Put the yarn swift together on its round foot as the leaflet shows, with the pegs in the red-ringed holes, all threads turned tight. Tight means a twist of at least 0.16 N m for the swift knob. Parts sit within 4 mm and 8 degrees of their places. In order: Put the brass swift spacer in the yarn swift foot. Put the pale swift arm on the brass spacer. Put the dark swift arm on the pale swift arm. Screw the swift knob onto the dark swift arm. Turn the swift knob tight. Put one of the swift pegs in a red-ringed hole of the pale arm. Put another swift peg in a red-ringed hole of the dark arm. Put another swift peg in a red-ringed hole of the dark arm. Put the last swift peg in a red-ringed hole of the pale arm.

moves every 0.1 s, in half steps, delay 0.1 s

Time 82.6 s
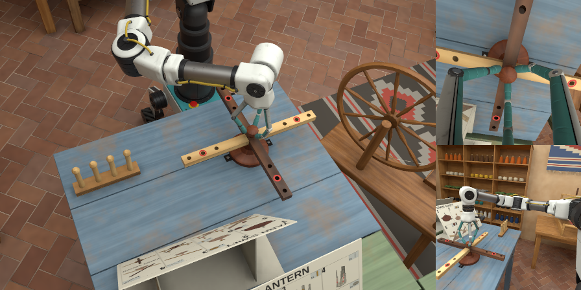C556 R539768440500600500599500512031t500478698i518510698m480510699e455711458

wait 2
Rt500511497i484493495m517491495
Rt500501500i500500501m500500501
Rt500499500i501500500m499500500
Rt500499500i501501500m499501500
Rt500499499i501501499m499501499
R503504497t500499500i502502500
Rt500499500i502501500
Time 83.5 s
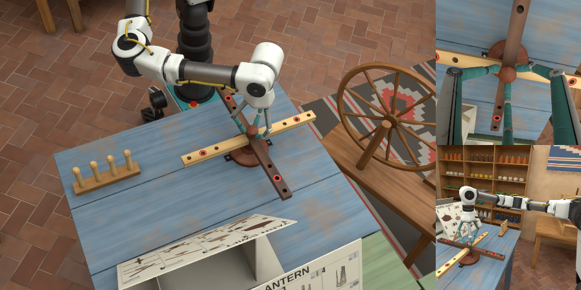C556 R539768441500600500599500511037t500475698i520511698m477512699e455711458

hold
R504504499500476500500
R502502499500432500500
R502502499500390500500
R501502497500366500500
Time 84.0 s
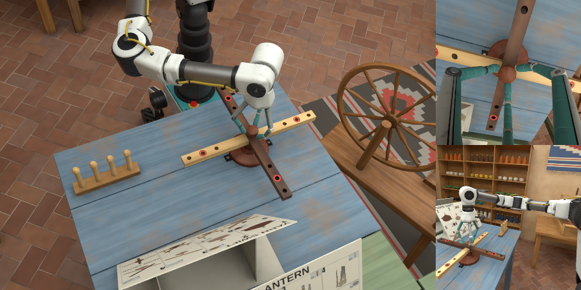C556 R539768440500600500597500523039t500474698i521512698m477512699e455711458

R504504499500360500500
R504504499500358500500i502501500m498501500
R504504499500356500500t500499501i503502501m498502501
R504502499500356500500
